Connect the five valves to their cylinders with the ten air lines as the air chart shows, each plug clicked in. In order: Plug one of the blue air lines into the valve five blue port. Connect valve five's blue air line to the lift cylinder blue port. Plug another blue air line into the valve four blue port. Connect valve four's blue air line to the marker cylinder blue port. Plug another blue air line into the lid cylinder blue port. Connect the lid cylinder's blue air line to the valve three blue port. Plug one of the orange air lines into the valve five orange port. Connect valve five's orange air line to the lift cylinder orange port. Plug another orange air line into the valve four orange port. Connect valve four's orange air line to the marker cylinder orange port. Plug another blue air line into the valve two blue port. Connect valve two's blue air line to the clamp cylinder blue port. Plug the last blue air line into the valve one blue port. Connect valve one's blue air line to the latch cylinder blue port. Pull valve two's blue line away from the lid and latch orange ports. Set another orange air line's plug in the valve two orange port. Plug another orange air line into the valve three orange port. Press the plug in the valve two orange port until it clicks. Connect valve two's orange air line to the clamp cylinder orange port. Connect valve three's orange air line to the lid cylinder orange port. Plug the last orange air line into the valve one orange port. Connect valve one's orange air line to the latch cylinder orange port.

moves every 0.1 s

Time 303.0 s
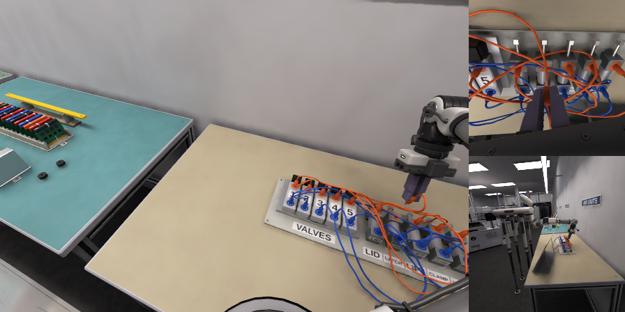C544 R618617331494593462599500486010e592554268

R498532495482500502500e492515536
R500521498490500500500
R500511499496500500500
hold
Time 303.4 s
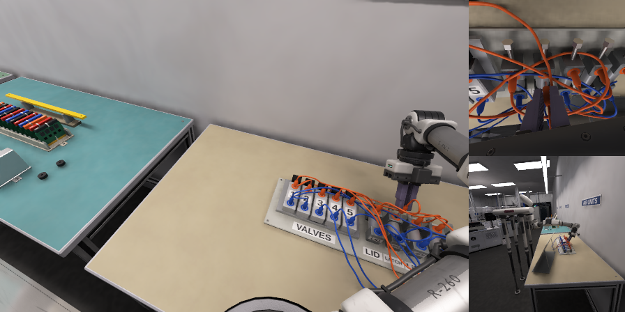C544 R618626330493584447599499486010e590559278

hold
hold
R507502498
R513504497
R515507496
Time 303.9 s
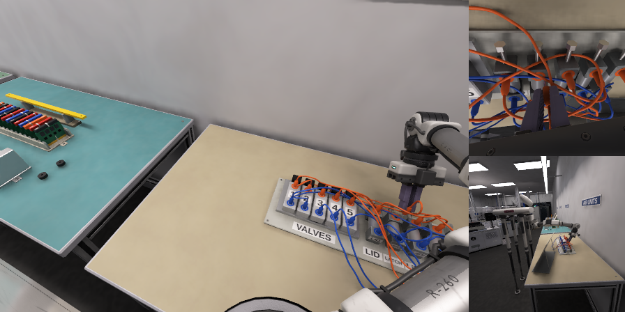C544 R621627329493584447599500486010e590560279

R512508497
R508509498
R503509498
R499507495
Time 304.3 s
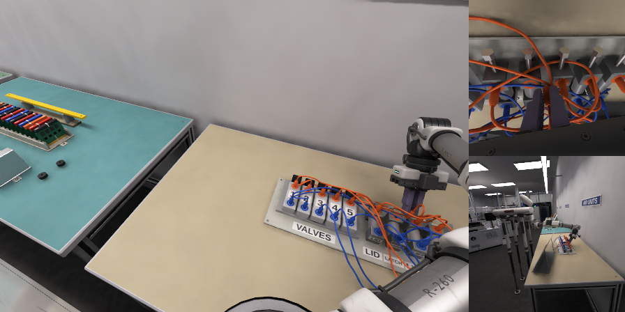C544 R623631328493584447599499486010e590562279

R496503491
R495501487
R494500485
R494500485
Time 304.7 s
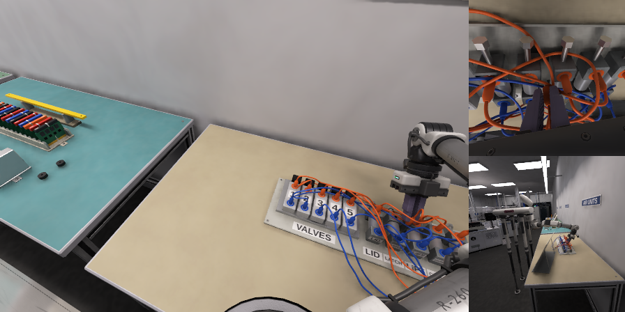C544 R621631323494584447599499486010e592560274

R494500486
R496501491
R499501497
R501501503
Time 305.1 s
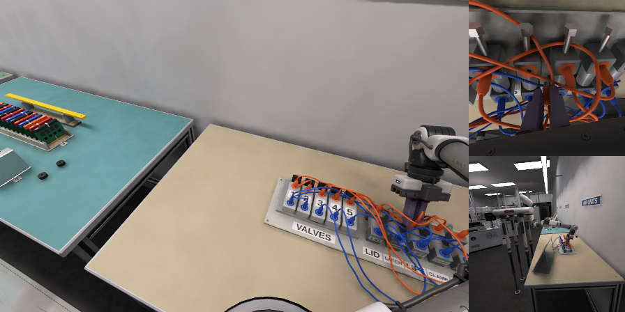C544 R620631320493584447599499486010e593559270

R502501506
R503501507
R503500507
R503500507
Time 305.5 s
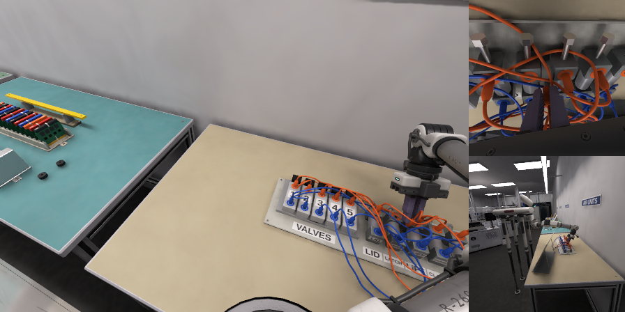C544 R621631323493584447599499486010e592560273

R503500507
R503500506
R503499506
R502497506
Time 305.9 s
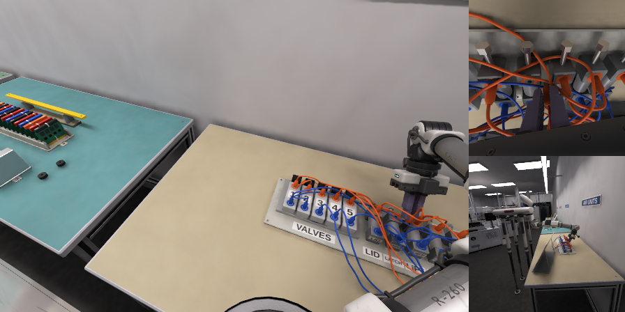C544 R623631326493584447599499486010e591561276

R501495506
R499495506
R496495506
R492497506
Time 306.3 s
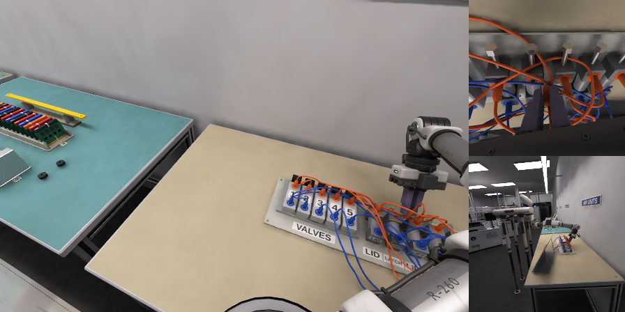C544 R622629328493584447599499486010e591561278

R490499506
R490501505
R492501503
hold
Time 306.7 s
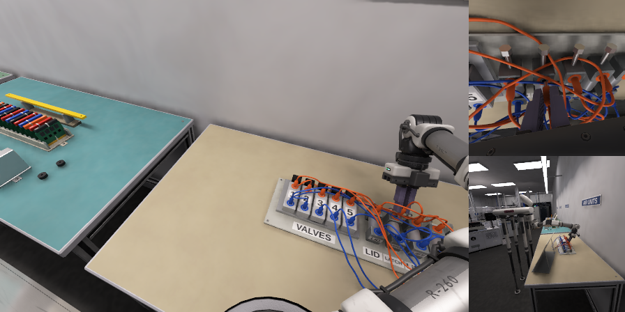C544 R618629330493584447599499486010e590561279

R498500500
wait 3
R500500501
R497499504
R494499508
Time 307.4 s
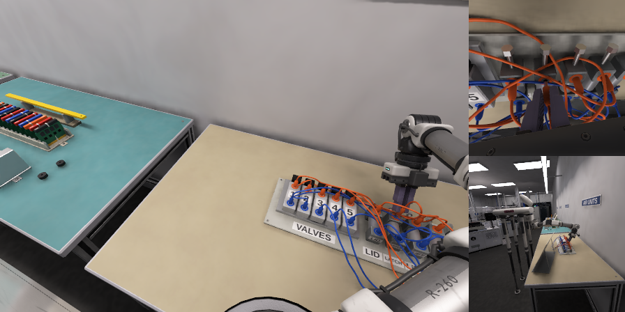C544 R617629330493584447599499486010e590561279

R491499510
R491500510
R492502508
R494504504
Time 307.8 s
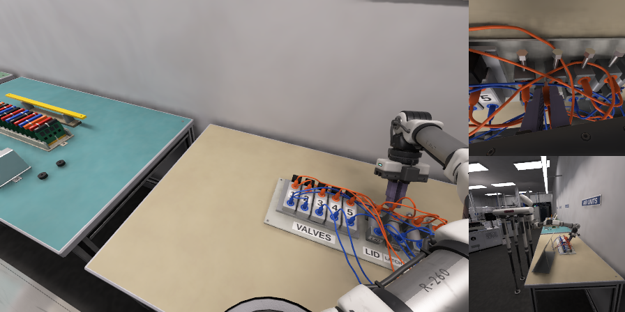C544 R614629334493584447599499486010e589561282

R496504497
R495502490
R495500486
R494500485
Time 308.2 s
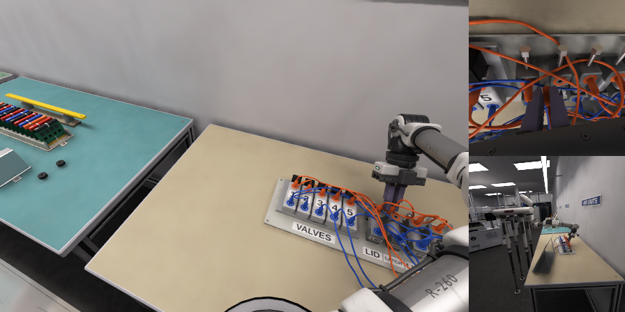C544 R612630331493584447599499486010e590560278

R494500485
R493501485
R495504489
R498506495
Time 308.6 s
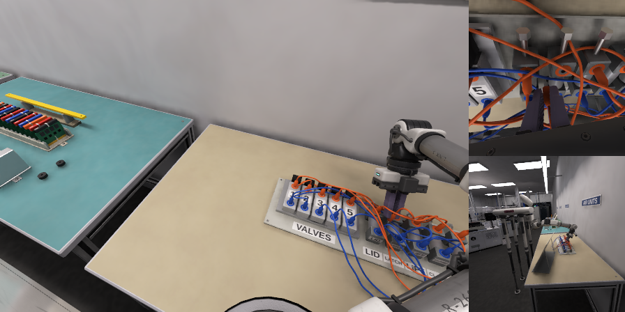C544 R610631326493585447599499486010e592558272

R500506501500500501500
R502504505
R503502508
R504501509
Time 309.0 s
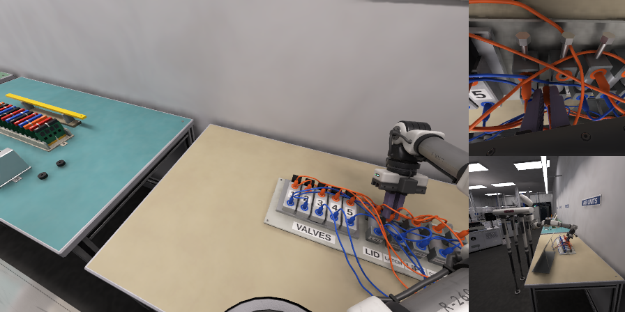C544 R610632327492584447599500486010e592560274

R504501508
R503501508
R504501508
R504500508
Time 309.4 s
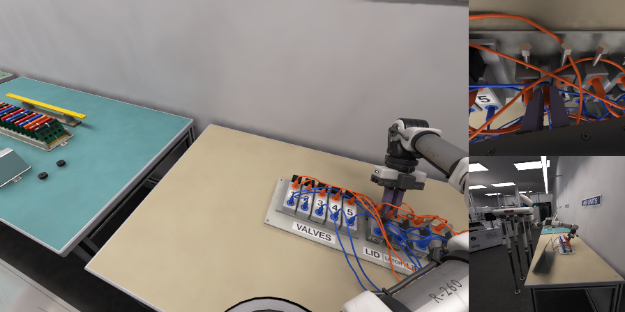C544 R612632330492584447599500486010e591561278

R504500507
R503500507
R502497505
R501493503
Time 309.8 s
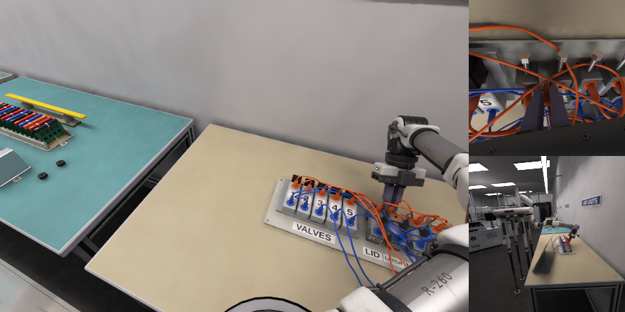C544 R613632333492584447599500486010e590562280

R502492500
R505493497
R509496494
R511498491
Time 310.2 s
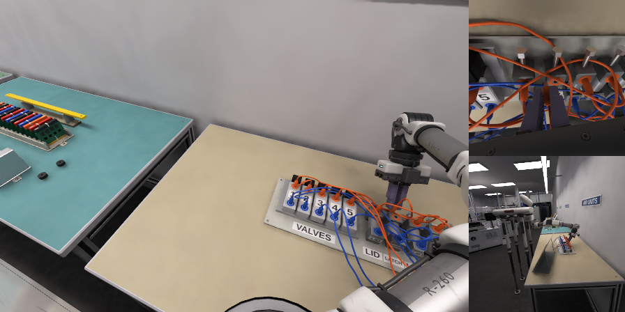C544 R615629332493584447599500486010e590561280

R510500492
R507501494
R504501498500500499500
hold
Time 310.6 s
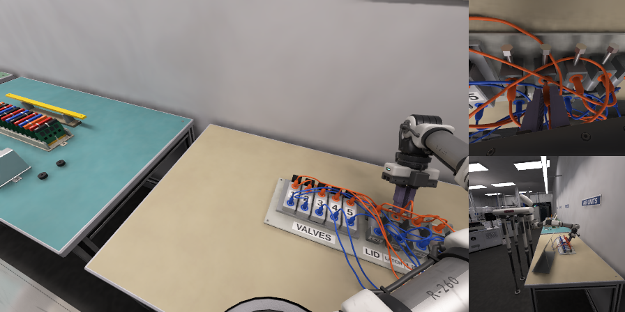C544 R618629330493584447599500486010e590561278

hold
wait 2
R500501500
hold
hold
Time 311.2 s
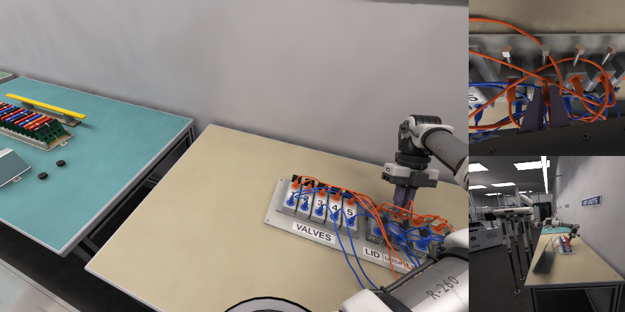C544 R618630330493585447599499486010e590561278

R500502500
R500504500
R500507500
R500507500
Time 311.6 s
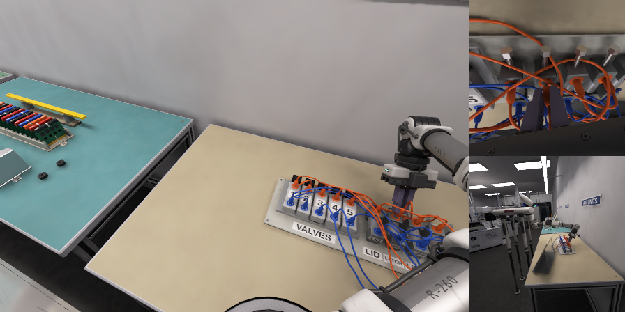C544 R618631330493584447599499486010e590562279

R500507500
hold
hold
hold
R500507500
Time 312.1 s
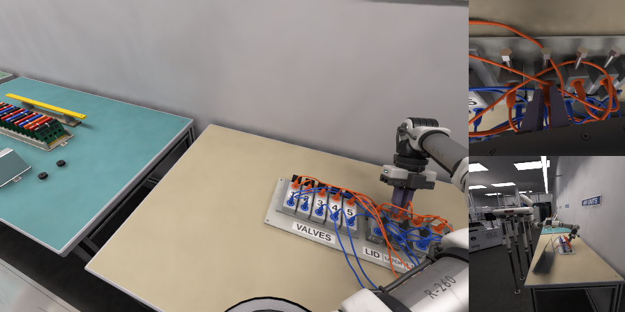C544 R618632330493584447599499486010e591562279

R500510500
R500512500
R501513500
hold
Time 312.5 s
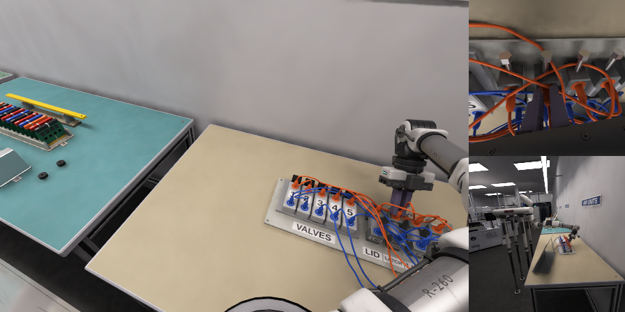C544 R618633330493584446599499486010e591563280

hold
R500504500
R500500500
R500499500
hold
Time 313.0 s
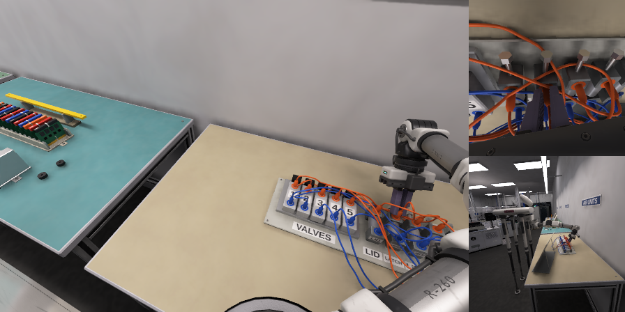C544 R618633330493584447599499486010e590562279

hold
R501499500500500500511
R501500500
hold
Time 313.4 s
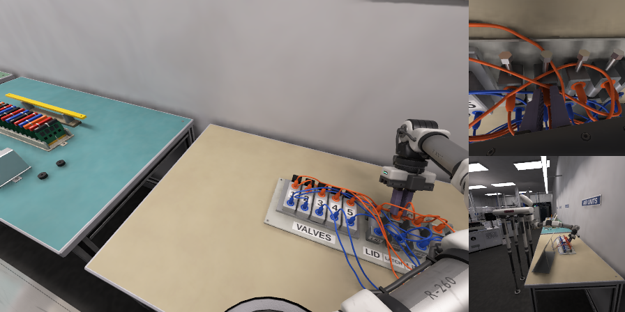C544 R618633330493584447599499486019e591563279

hold
hold
R499499501
R500491503502500500500
R501480506506500499500
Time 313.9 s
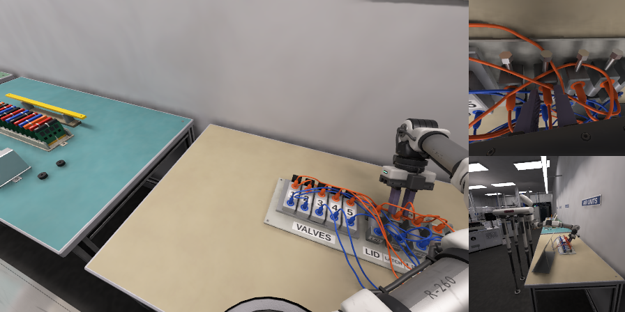C544 R618632330493585448599499486021e590562279

R502466507511500499500
R501456507516500498500
R501450503519500498500
R499450499520500497500
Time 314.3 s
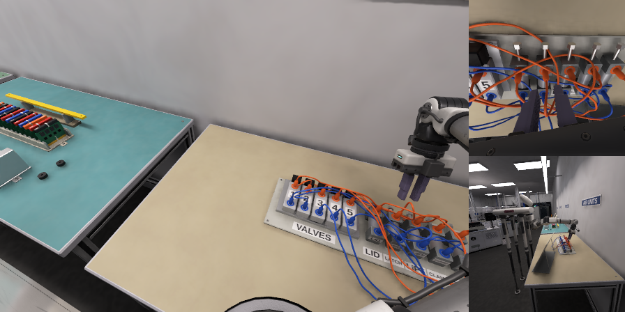C544 R618619333495592462599500486021e591551268

R496454491519500498500
R493461484515500498500e500482449
R492471482e500492464
R492481485499500501500e499496484
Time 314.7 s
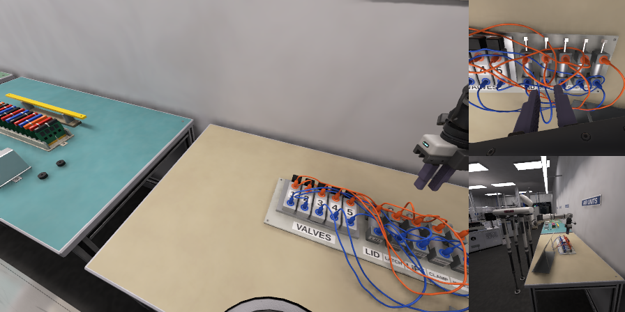C544 R616600328499599485599499486021e591543250

R495491491
hold
hold
hold
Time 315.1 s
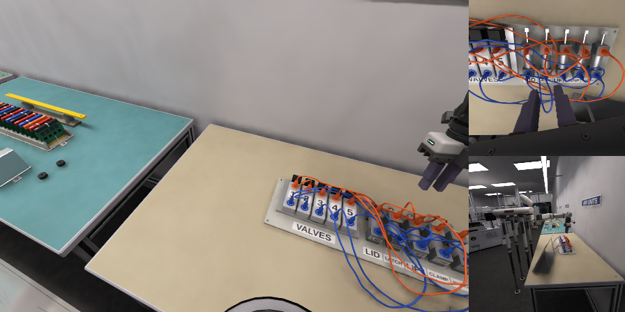C544 R615597325498598483599500486021e591542249

hold
R500498500500500500540
R500496500500500500540
R500494500500500500540
R500494500500500500540
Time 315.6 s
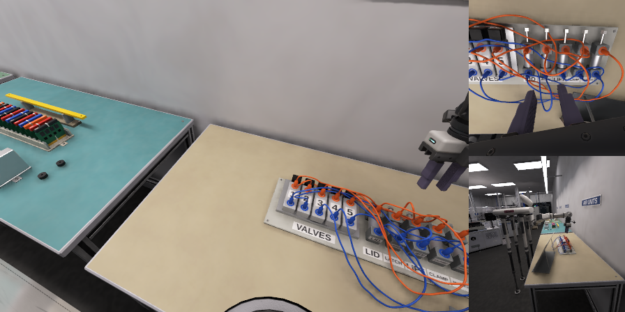C544 R615596325497598482599500486038e591541249

R500495500500500500540
R500495500500500500540
R500496500500500500540
R500497500500500500528
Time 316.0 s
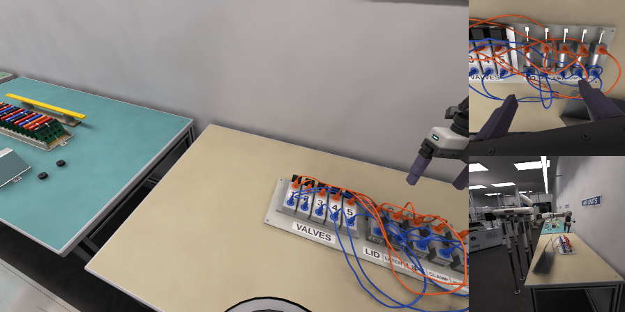C544 R615594325498598483599500486089e590541249

hold
hold
hold
hold
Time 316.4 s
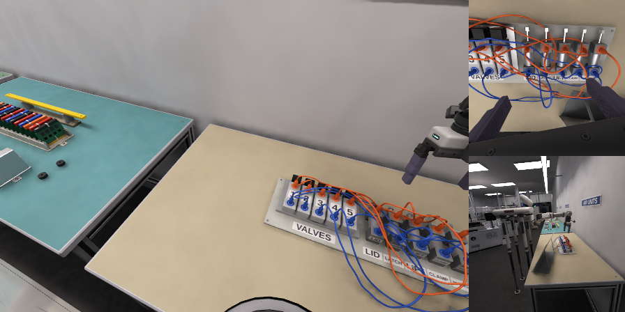C544 R615594325497598483599500486109e590540249

hold
hold
hold
hold
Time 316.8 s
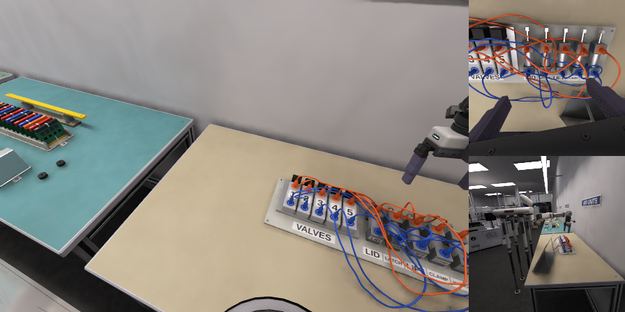C544 R615594325497598483599500486109e590540249

done
